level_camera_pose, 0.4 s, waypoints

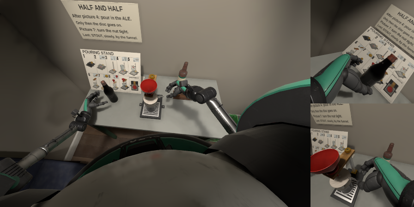R 76 487 339, -61 79 3, 7 1 100, 22, tips 14 28 125, 24 65 125, 6 65 125, -10 40 66, -21 40 59. L -368 600 382, 69 25 68, 69 5 -72, 88, tips 15 5 125, 21 -98 126, 4 -99 126, -12 -99 122, -28 -97 106. Base. Head -14 60. Camera 704, 0 87 49, 100 0 0
R519622335439579503507501600022t500500500i500500500m500500500r500500500l500500500 L408650346569525568569505428088t500500500i500500500m500500500r500500500l500500500 B500500500 E500500

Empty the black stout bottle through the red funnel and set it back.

R539624336462592502507501600022i500500501l501500499 L408650346569525568569506428089t501501500m500500499r499499500l500498500 E500499
